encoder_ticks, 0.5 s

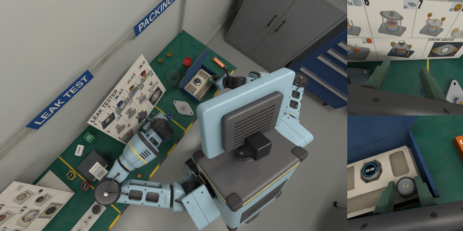R joints 105 65 -81 130 -137 63 60, 539 -240 40, 67 17 -72, 24 -97 0, 38. L joints 134 56 -88 135 -112 93 89, 486 240 144, 55 11 -83, 21 -98 1, 58. Torso joints 317. Base. Camera 272 278 1003, 18 -18 -97, -52 -85 6
3242,2783,1123,3524,485,2766,2729,38,3578,2690,1042,3581,778,3103,3066,58,317,0,0,2048

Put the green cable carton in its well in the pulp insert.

3260,2785,1137,3528,517,2782,2718,42,3661,2826,1139,3603,932,3152,2940,58,317,0,0,2048
